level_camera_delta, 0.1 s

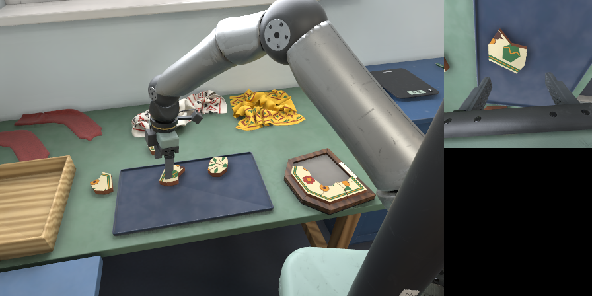R -182 568 628, -16 98 -8, 43 0 -90, 85. Base. Camera 650, -2 63 77, 100 3 0

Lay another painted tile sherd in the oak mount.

R438500500499522504500
